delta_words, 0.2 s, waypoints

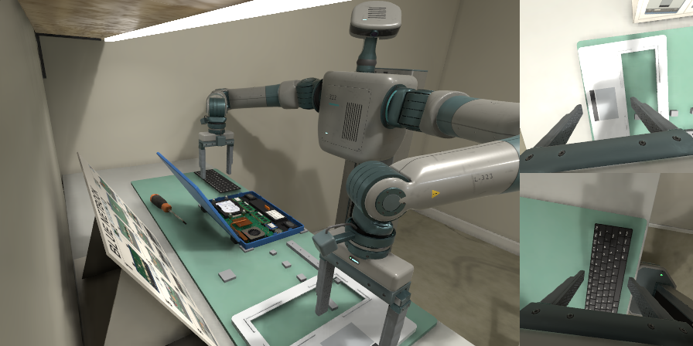R -151 413 1115, 0 100 0, 82 0 57, 102. L 174 413 381, 0 100 0, -58 0 82, 113. Base. Camera 462, 2 34 94, 100 -6 0

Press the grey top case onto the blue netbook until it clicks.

R right 0 L left 1 down 4 B500500500
